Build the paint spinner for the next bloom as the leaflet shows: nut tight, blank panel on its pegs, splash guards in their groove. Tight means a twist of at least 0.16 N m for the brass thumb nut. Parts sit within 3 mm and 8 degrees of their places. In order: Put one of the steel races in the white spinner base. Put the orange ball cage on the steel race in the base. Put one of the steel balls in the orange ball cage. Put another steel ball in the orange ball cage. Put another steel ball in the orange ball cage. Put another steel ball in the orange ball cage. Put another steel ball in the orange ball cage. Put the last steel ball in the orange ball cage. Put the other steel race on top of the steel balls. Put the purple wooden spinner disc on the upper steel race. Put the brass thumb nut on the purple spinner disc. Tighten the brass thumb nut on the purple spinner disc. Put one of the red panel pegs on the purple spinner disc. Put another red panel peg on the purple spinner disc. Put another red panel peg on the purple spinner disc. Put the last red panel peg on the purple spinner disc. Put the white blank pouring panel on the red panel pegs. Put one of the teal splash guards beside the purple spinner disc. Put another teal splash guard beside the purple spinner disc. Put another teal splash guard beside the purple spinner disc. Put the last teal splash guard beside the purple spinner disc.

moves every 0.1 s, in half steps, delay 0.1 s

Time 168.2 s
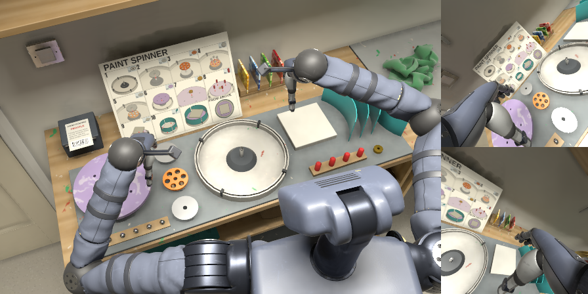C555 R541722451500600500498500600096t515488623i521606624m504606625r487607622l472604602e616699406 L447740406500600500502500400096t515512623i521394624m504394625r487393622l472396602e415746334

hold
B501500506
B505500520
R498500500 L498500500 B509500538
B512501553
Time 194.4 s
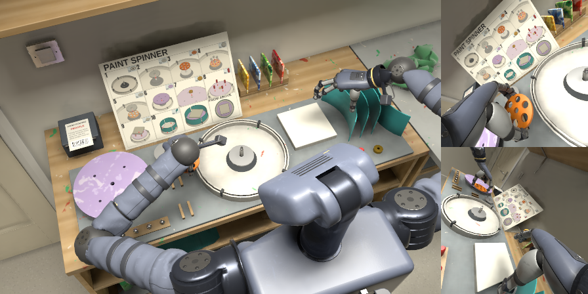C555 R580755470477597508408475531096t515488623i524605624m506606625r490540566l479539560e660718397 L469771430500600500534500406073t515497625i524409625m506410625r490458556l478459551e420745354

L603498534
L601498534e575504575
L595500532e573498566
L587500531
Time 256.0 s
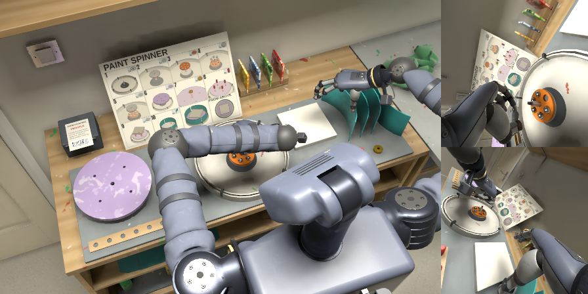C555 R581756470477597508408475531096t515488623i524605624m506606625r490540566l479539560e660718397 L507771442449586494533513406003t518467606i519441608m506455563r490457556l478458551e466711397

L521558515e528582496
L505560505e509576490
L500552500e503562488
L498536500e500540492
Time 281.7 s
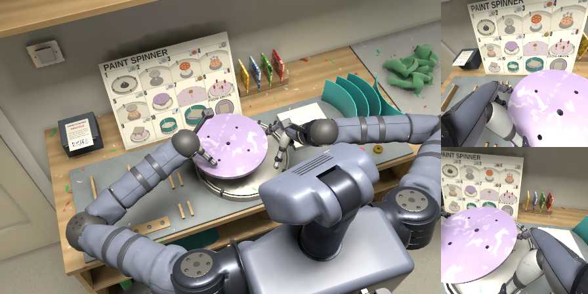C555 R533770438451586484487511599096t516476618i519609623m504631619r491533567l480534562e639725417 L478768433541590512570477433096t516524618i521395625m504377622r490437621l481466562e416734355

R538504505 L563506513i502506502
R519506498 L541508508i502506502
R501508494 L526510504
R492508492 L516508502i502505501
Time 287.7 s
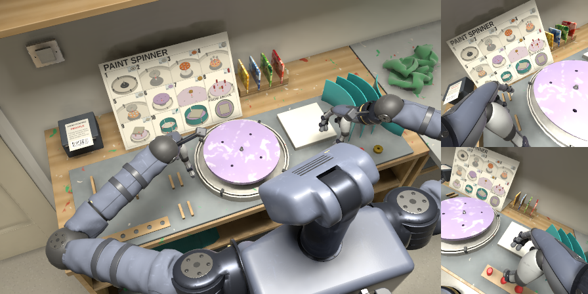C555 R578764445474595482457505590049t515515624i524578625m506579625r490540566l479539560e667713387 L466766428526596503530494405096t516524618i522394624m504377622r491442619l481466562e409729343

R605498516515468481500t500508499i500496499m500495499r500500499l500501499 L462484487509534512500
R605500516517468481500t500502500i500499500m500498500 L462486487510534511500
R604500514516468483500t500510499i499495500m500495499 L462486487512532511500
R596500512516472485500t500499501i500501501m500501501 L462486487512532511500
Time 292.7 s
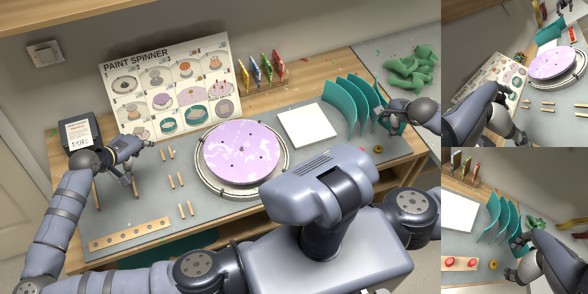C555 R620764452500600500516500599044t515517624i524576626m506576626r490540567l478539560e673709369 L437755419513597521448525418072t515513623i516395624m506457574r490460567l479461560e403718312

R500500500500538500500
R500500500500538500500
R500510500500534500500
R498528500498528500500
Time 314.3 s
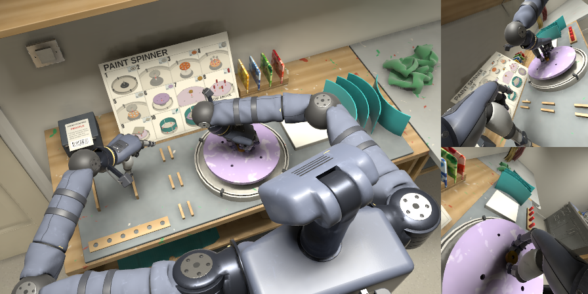C555 R509776444500600500599500513022t514528624i524565625m506564625r490543556l478542551e559713425 L437755419513597521448525418072t515513623i516395624m506457574r490460567l479461560e403717312

R500498500500516500500
R497500495498514500500e487484495
R496504491496514499500e473444485 Le500502502
R499500498500516500500e461408473
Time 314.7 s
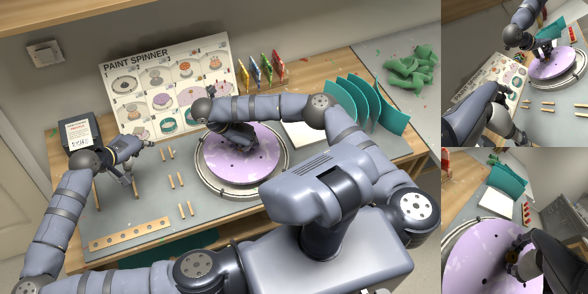C555 R509776444501600500600499499022t516528624i524566625m506564625r490543556l478542551e555707424 L437755419513597521448525418072t515513623i516395624m506457574r490460567l479461560e403717312

R501496502502520500500t501509498i499492498e469430474
R501496502500518502500t501508498
R500498502500510502500i499493498e493490494
R501498502500504500500
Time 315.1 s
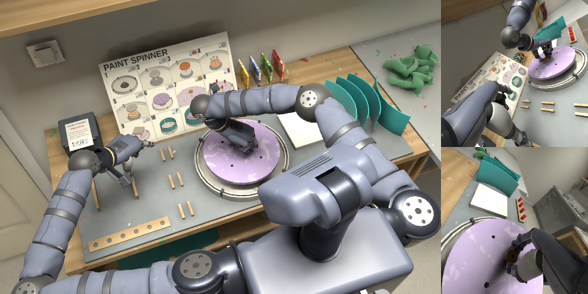C555 R509776444500600500599500488022t516529624i524566625m506565625r490543556l478542551e551699420 L437755418513597521448525418072t515513623i516395624m506457574r490460567l479461560e403717312

R500498500
hold
Rt501506499i499495499m500498499
Rt500502500i500498500m500499500
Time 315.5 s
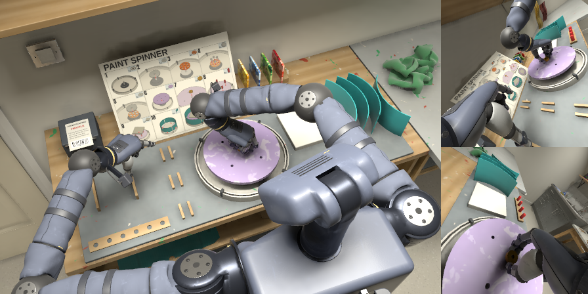C555 R509776444500600500599500486022t515528624i524566625m506565625r490543556l478542551e550698420 L437755419513597521448525418072t515513623i516395624m506457574r490460567l479461560e403717312

R500496500t500499500i500501500m500501500
R500498500t500498500i500502500m500502500
R502500500500492500500t500497500i500503500m500503500
R502502500500456500500t500496500i500504500m500504500e524504514
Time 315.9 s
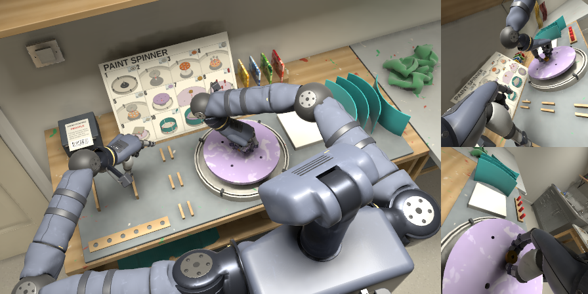C555 R509776444500600500599500487025t515527624i524568625m506566626r490543556l478542551e550698420 L437755419513597521448525418072t515513623i516395624m506457574r490460567l479461560e403717312

R502502499500418500500t500495500i500505500m500507500r500500503l500500503e547514527
R502500499500398500500r500499504l500499503e562526535
R502498500500394500500t500497500r500498507l501498506e567510530
R500498502500396502500r500499504
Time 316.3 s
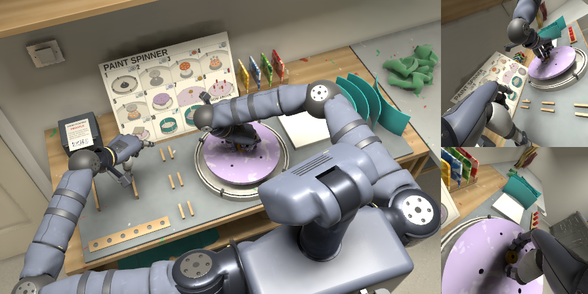C555 R509776444500600500589500545036t514522624i524573625m506573626r490542559l478541554e562701426 L437755419513597521448525418072t515513623i516395624m506457574r490460567l479461560e403717312

R500498500501396502500r499501504l500500503
R500500500502394500500r500500502l500500502e567462513
R502500500500394500500r500500502l500500502
R502500500500396500500e582470509
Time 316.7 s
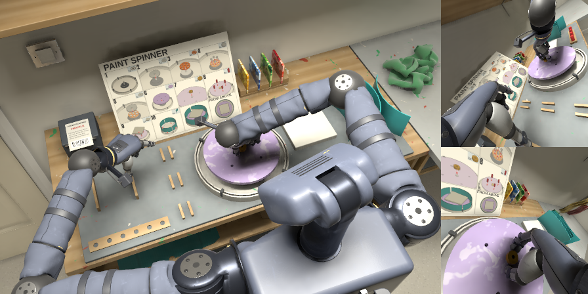C555 R509776444500600500540500592038t514521624i524573625m506574626r490542564l478540558e572696429 L437755419513597521448525418072t515513623i516395624m506457574r490460567l479461560e403717312

R504500501500396500500r500499501
R502500500500396500500r500499501l500499501e591488505
R502500500500396502500
R501500502500402502500r500500501e571488496
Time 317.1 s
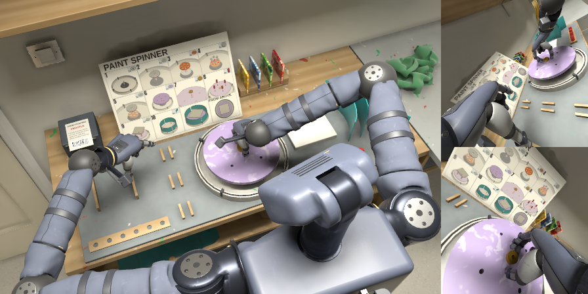C555 R509776444501600500455500589038t514521624i524573625m506574626r490540565l479539560e594691430 L437755419513597521448525418072t515513623i516395624m506457574r490460567l479461560e403717312

R501500502498408501500
R501500504498424501500
R499500504500442502500e504470491
R499498504500454502500e493482494
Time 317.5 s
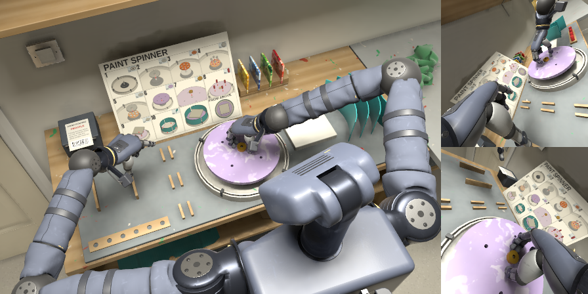C555 R509776444501600500411501546038t514521624i524573625m506574626r490541566l478539560e600686429 L437755419513597521448525418072t515513623i516395624m506457574r490460567l479461560e403717312

R499498504500458500500e512516503
R501500504500456500500e532556512
R501500502500450500500e540592515
R501500502500442500500
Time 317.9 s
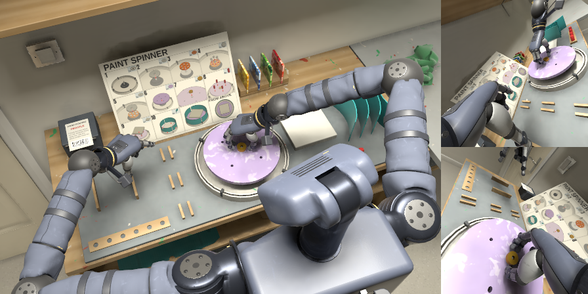C555 R509776444501600500402500519038t514521624i524573625m506574626r490541566l478539560e603691430 L437755418513597521448525418072t515513623i516395624m506457574r490460567l479461560e403717312

R502502500500438500500
R500500500500430502500
R498500500500414500500
R498500500500402500500e431546507
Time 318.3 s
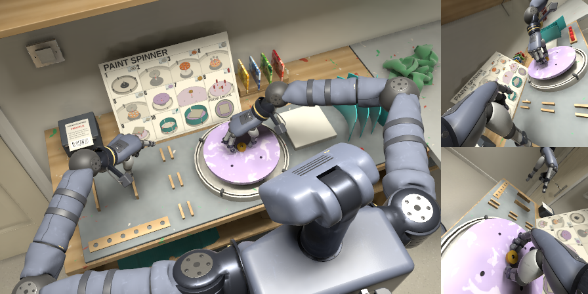C555 R509776444500600500403500474038t514521624i524573625m506574626r490541566l478539560e605709432 L437755419513597521448525418072t515513623i516395624m506457574r490460567l479461560e403717312

R498500500500396500500
R498500500502394500500e393518500
R498502500502392500500
R498500500500392500500e383498481
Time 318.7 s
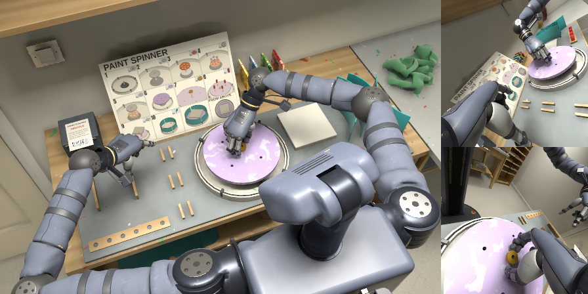C555 R509776444500600500446500416038t514521624i524573625m506574626r490541566l478539560e588717432 L437755419513597521448525418072t515513623i516395624m506457574r490460567l479461560e403717312

R498500500500392498500
R498498500502410499500
R500498500503450497500
hold
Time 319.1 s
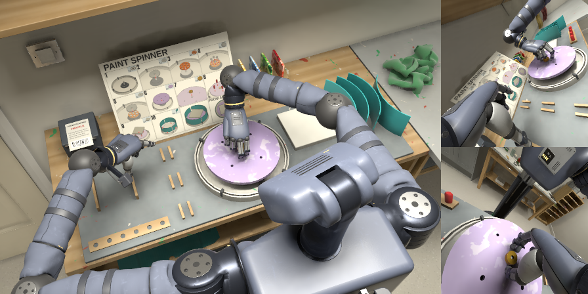C555 R508776444499600498518499402038t514521624i524573625m506574626r490541566l478539560e566717428 L437755419513597521448525418072t515513623i516395624m506457574r490460567l479461560e403717312

R503500503502498499500
hold
hold
R498500500502504499500t501504501i499495500m500495500
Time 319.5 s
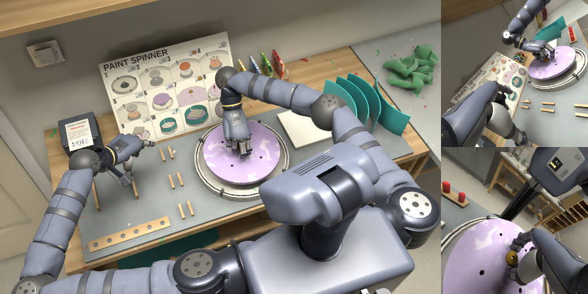C555 R509776444500600499525499403038t514521624i524573625m506574626r490541566l478539560e564717427 L437755419513597521448525418072t515513623i516395624m506457574r490460567l479461560e403717312

R500500500500506500500
R502500500500508500500t500504500i500495500m500494500
R502500500500510500500t500505500i500495500m500494500
R500500500500510500500t500505500i500495500m500494500
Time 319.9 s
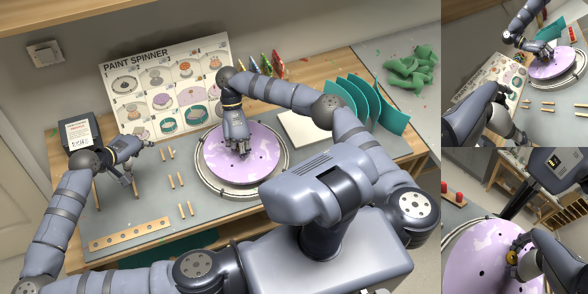C555 R509776444500600500521500402029t515524625i523568625m506569626r490541566l478539560e564717427 L437755419513597521448525418072t515513623i516395624m506457574r490460567l479461560e403717312

R500500500500516500500i500495500m500494500
R500500500500548500500t500502499i500498499m500498499e546496515
R500502502502584500500t501508498i499497499m500496498r500500498l501501498
R503500503500600500500t502514496i499494498m500495497r500500497e612498520
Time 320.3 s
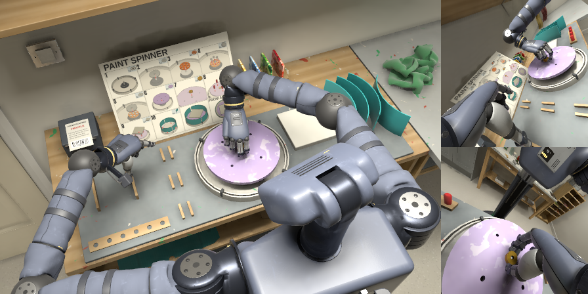C555 R509776444500600500502500400024t515526625i524565626m506564626r490541566l478539560e569717429 L437755418513597521448525418072t515513623i516395624m506457574r490460567l479461560e403717312

R504498501500604502500t503514496i499492498l501500497
R504498501500606502500t503514497i499491498m499493498r500500497l501500497e613488508
R502498499500606502500t504513497r500500497
R502498499500604502500l500500498e589464496
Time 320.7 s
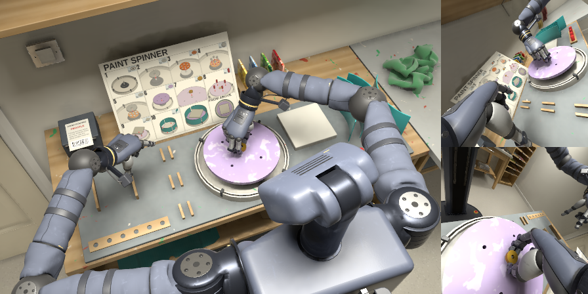C555 R509776445501600501434501425021t513529624i524565625m506564625r490541563l479539557e592716433 L437755419513597521448525418072t515513623i516395624m506457574r490460567l479461560e403717312

R502498499500598502500r500500497l500500498e561440494
R502498499500582502500
R502500499500566500500t505514496r500501497l500501498
R500500498500556500500e492426492
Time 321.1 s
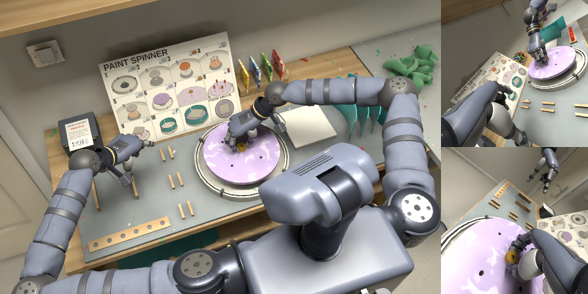C555 R509776445500600500401500485020t513529624i524565626m506563625r490540560l479539554e606705431 L437755419513597521448525418072t515513623i516395624m506457574r490460567l479461560e403717312

R500500498500554500500
R501500496500552500500r499501498l500501498e478438491
R501500496500548500500e493482496
R501500496500548500500e507520504
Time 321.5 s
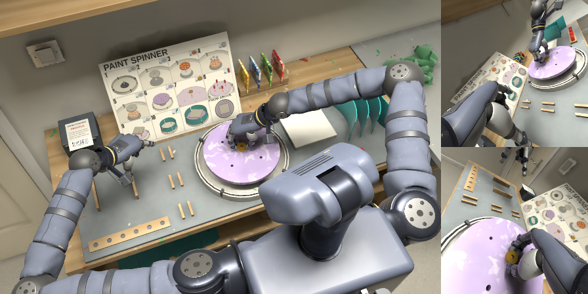C555 R509776445500600499403500526020t514529624i524565626m506563625r490541558l479540553e603691430 L437755419513597521448525418072t515513623i516395624m506457574r490460567l479461560e403717312

R501500496500550498500e510546509
R501500496502564499500e500556510
R501500496502586499500
R499500496502602500500i498490497m501495498r500501499l500501500
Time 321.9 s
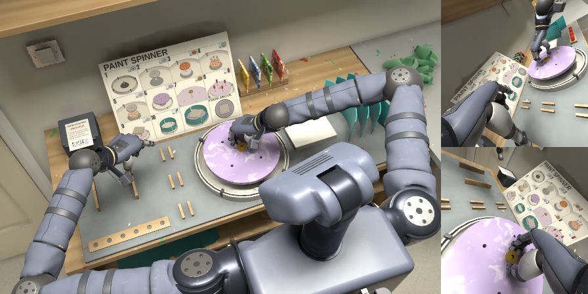C555 R509776444500600499421501561020t514529624i524566626m506563625r490542556l478541551e604698431 L437755419513597521448525418072t515513623i516395624m506457574r490460567l479461560e403717312

R497500497500606500500e422512507
R497500497500604498500
R497498497500604498500
R497500497500606498500e407516493
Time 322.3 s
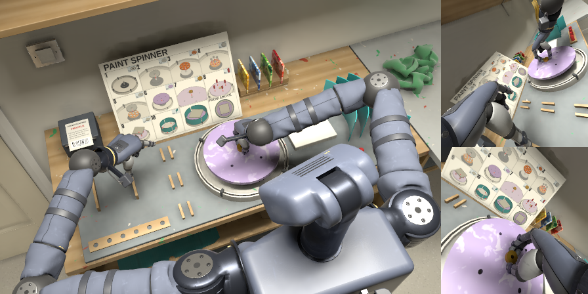C555 R510776444499600499493501600021t514529624i524565626m507563625r490543556l478542551e586704432 L437755419513597521448525418072t515513623i516395624m506457574r490460567l479461560e403718312

R496500499500606498500e407508487
R496498499501604496500
R496498499500604498500
R496500499500606498500e429510477
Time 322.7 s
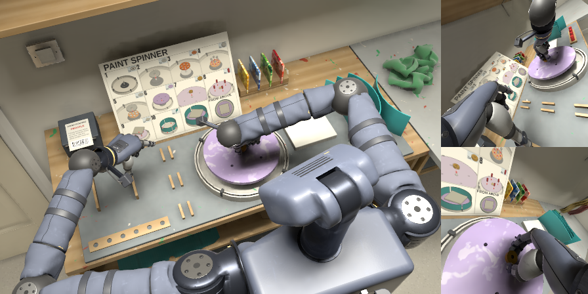C555 R509776444499600500557501582021t514529624i524565625m507563625r490543556l478542551e572706430 L437755418513597521448525418072t515513623i516395624m506457574r490460567l479461560e403718312

R496500501500604498500
R498498501500580498500
R498498501500546500500t506514496
R500500502500524500500
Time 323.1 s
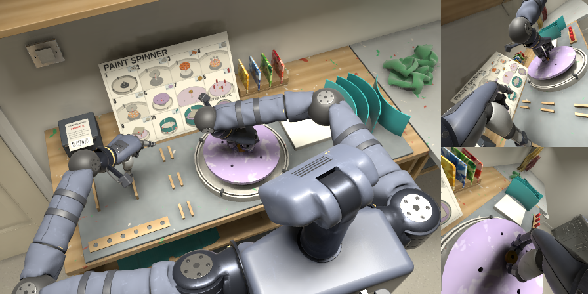C555 R509776444500600500597500523021t514529624i524565625m507563625r490543556l478542551e560711426 L437755418513597521448525418072t515513623i516395624m506457574r490460567l479461560e403718312

R500498502500518500500
R500498502500518500500
R500500502500518500500
R500498502500516500500
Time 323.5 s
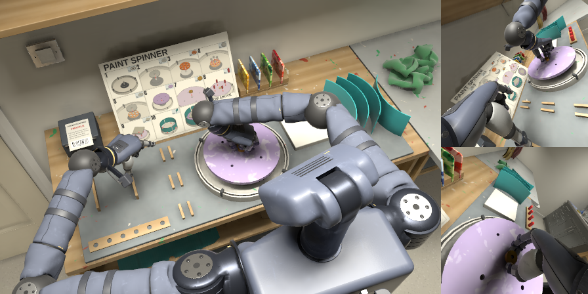C555 R509776444500600500599500510021t515529624i524565626m507563625r490543556l478542551e559712425 L437755418513597521448525418072t515513623i516395624m506457574r490460567l479461560e403718312

R498498501500516500500e491496496
R495502495499514498500e474456488 Le500502500
R499500498500516498500e458414476
R499498504502520500500t503512497m499496498e465422473
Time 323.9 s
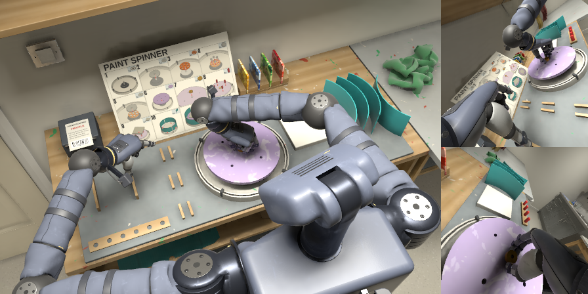C555 R509776443501600499600499498020t517529624i524566626m507563625r490543556l478542551e554704423 L437755419513597521448525418072t515513623i516395624m506457574r490460567l479461560e403718312

R499498506501520502500t501509498i498491498m499498499e478458480
R501498504500512502500t502510498m500497499
R501498504t502512497i498490497m500496498
Rt503514496m500495498
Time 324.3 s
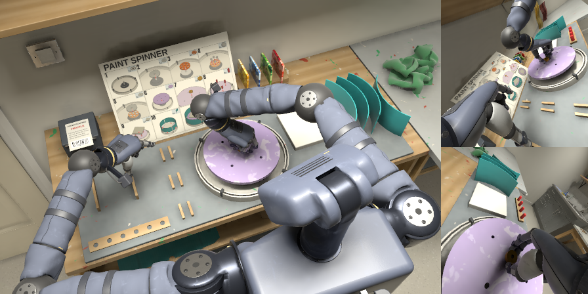C555 R509776444500600500599500487021t516528624i524566626m506563625r490543556l478542551e551698420 L437755418513597521448525418072t515513623i516395624m506457574r490460567l479461560e403718312

Ri499490497
Rt503512497i499491498m500496499
R500498502t501505499i499496499m500498499
Rt500499500i499500500m500501500
Rt500498500i500502500m500502500
R500500502500498500500t500497500i500503500m500503500
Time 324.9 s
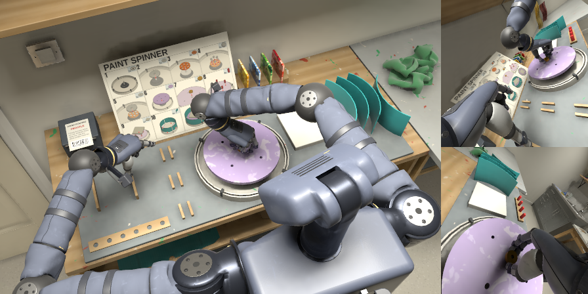C555 R509776444500600500599500486022t515528624i523567626m506564625r490543556l478542551e551699420 L437755419513597521448525418072t515513623i516395624m506457574r490460567l479461560e403718312

R502500500500466500500t500496500i500504500m500504500e512500509
R502502500500424500500t500494500i500506500m500508500r500499504l501498502e538510523
R502500500500400500500i500504500m500508500l500499503e560520532
R502498500500394500500m500505500r500498507l501498505e567516532
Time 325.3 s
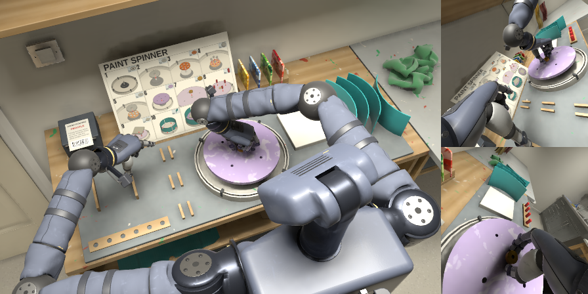C555 R509776444500600500597500523034t515523624i523572626m506571625r490542558l478541552e558700424 L437755419513597521448525418072t515513623i516395624m506457574r490460567l479461560e403718312

R502498500502394500500l500499503
R500500500502394500500r500500504l500500502
R500500500500394500500m500499500r500500502l500500502e565462513
R502500500500396500500r500500502
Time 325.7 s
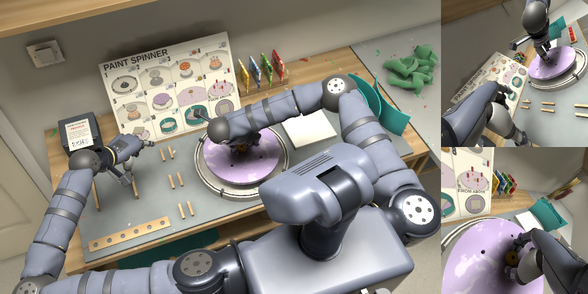C555 R509776444500600500560500580038t515521624i523573626m506574625r490541563l478540556e568698428 L437755419513597521448525418072t515513623i516395624m506457574r490460567l479461560e403718312

R502498500500396500500r500500502e582472511
R502500500500396500500r500500502l500500501
R502500500500396502500l501500501e589484504
R502500500500396502500
